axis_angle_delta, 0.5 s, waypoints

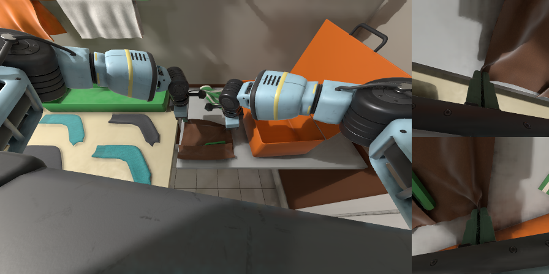R 564 -36 814, 16 -10 -98, 97 18 14, 2. L 569 170 822, 10 1 -99, -98 -18 -10, 2. Base. Head 9 57. Camera 179 11 1306, 53 9 -84, 16 -99 0

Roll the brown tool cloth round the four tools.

right position: 2.3 0.3 -0.8; rotation: -0.08 0.99 -0.12 0.1; gripper: 0.0
left position: 2.9 0.4 -1.3; rotation: -0.15 0.99 0.00 3.3; gripper: 0.0
base: 0.0 0.0 0.0
head: -0.8 0.0
